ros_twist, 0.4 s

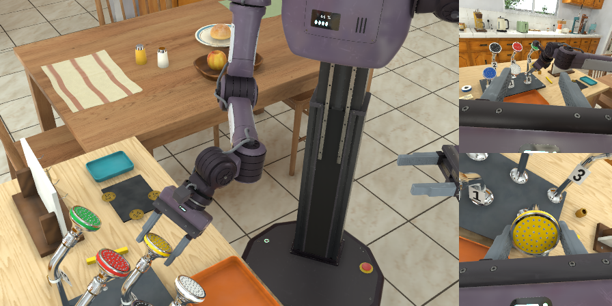R 610 -244 168, 56 -42 -71, -20 -90 38, 64. L 436 205 358, 39 -92 0, -92 -39 0, 71. Camera 1226 141 972, -74 -27 -62, -34 94 0

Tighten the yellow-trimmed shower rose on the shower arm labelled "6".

right_twist: {linear: {x: -0.001, y: -0.001, z: 0.002}, angular: {x: 0.01, y: 0.00, z: 0.01}}
right_gripper: {position: 0.088}
left_twist: {linear: {x: 0.000, y: -0.001, z: 0.000}, angular: {x: 0.00, y: 0.00, z: 0.00}}
left_gripper: {position: 0.071}
